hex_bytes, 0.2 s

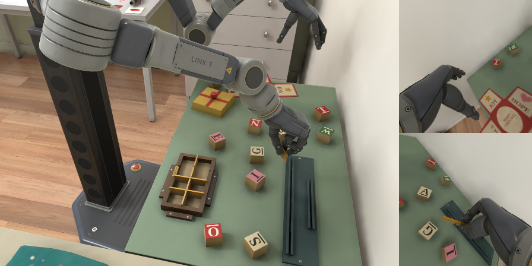R 192 534 571, 0 100 -3, 100 0 8, 0, tips 14 38 124, 23 50 125, 6 53 125, -10 41 60, -21 40 55. L 301 454 963, 0 100 0, -95 0 32, 96, tips 15 12 123, 21 -106 124, 4 -106 125, -13 -107 122, -28 -104 102. Base. Camera 626, 0 65 76, 100 1 0

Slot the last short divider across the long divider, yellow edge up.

81E6E37D27F97CA649FFF80080080080080080080080080080180C7EE7FC80C7F1800800800800800800000800800800800800800800800800800800800800800800800800800
